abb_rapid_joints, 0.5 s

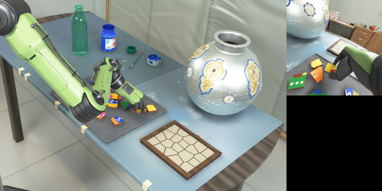R joints -13 45 104 -96 128, 351 -515 56, 27 -18 -94, -40 -92 6, 16, tips 15 25 124, 15 69 125, 6 44 64, -10 42 57. Torso joints 714. Base. Camera -782 -706 932, 81 12 -58, 21 -98 8
MoveAbsJ [-13.0,44.5,104.2,-96.1,128.0], vmax, fine, tool0;
g_MoveTo 16.3;
Set_thumb [15.4,24.9,124.5];
Set_index [15.0,68.7,125.4];
Set_middle [6.3,43.7,63.5];
Set_ring [-10.0,42.0,56.6];
Set_torso [714.3];
Set_base [0.0,0.0,0.0];

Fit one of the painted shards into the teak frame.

MoveAbsJ [-13.4,44.8,104.5,-96.0,128.3], vmax, fine, tool0;
g_MoveTo 1.7;
Set_thumb [16.4,38.5,121.4];
Set_index [17.4,55.9,122.4];
Set_middle [6.3,44.7,62.8];
Set_ring [-10.0,43.0,55.7];
Set_base [0.0,0.0,-6.7];
